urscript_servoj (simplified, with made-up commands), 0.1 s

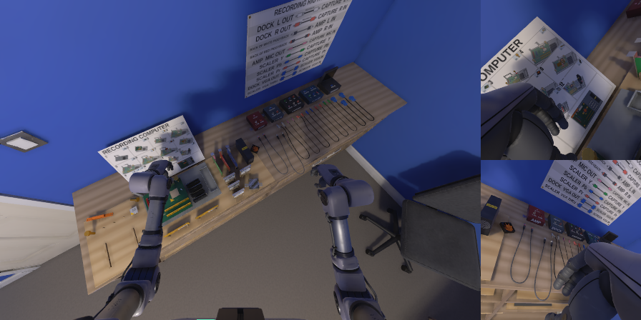R joints -7 18 124 14 -78 9, 432 -331 247, 0 0 -100, 100 2 0, 32, tips 15 23 124, 23 70 125, 5 70 126, -13 70 122, -33 70 109. L joints 1 14 99 8 -63 9, 492 359 156, 0 0 -100, -99 -11 0, 33, tips 15 -23 124, 23 -70 125, 5 -71 125, -11 -40 66, -27 -38 60. Torso joints 776. Base. Head 0 66. Camera 220 0 926, 41 0 -91, 0 -100 0
right: servoj([-0.1229, 0.3225, 2.1609, 0.2430, -1.3671, 0.1645])
right: rq_move(171)
right: set_thumb([0.015, 0.023, 0.124])
right: set_index([0.023, 0.070, 0.125])
right: set_middle([0.005, 0.070, 0.126])
right: set_ring([-0.013, 0.070, 0.122])
right: set_little([-0.033, 0.070, 0.109])
left: servoj([0.0155, 0.2356, 1.7213, 0.1378, -1.0929, 0.1637])
left: rq_move(169)
left: set_thumb([0.015, -0.023, 0.124])
left: set_index([0.023, -0.070, 0.125])
left: set_middle([0.005, -0.071, 0.125])
left: set_ring([-0.011, -0.040, 0.066])
left: set_little([-0.027, -0.038, 0.060])
set_torso([0.776])
set_base([0.000, 0.000, 0.0000])
set_head([0.0022, 1.1480])

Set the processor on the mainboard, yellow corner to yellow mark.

right: rq_move(170)
right: set_middle([0.005, 0.071, 0.125])
left: servoj([0.0157, 0.2358, 1.7205, 0.1381, -1.0925, 0.1631])
left: rq_move(161)
left: set_thumb([0.015, -0.018, 0.125])
left: set_index([0.023, -0.076, 0.126])
left: set_middle([0.005, -0.066, 0.122])
left: set_ring([-0.012, -0.040, 0.066])
left: set_little([-0.027, -0.038, 0.059])
